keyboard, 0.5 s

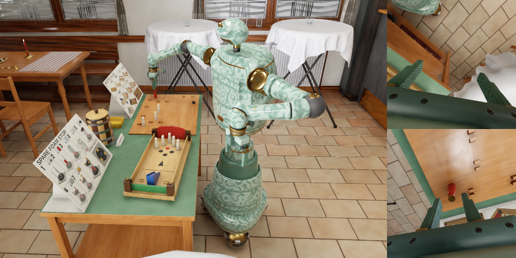R -311 840 2080, -1 100 0, -15 0 -99, 40. L 171 743 1026, 0 100 0, 46 0 -89, 110. Base. Camera 942, -1 51 86, 100 2 0

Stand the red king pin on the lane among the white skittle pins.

R> a1 f61
